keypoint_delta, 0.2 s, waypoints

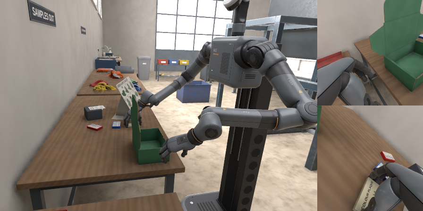R -154 547 1290, 0 100 0, -93 0 -37, 81, tips 17 0 124, 28 97 126, 6 97 125, -17 96 121. L 81 437 729, -3 91 42, 100 0 6, 60, tips 16 -9 123, 27 -84 125, 6 -85 125, -16 -85 121. Base. Camera 563, 1 30 95, 100 -4 0

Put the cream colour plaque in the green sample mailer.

R500460500487500495513500505t500513502i500494501m500496500r500497500 L500500500496499499505499500t500500500i500500500m500500500r500501500 B500500500
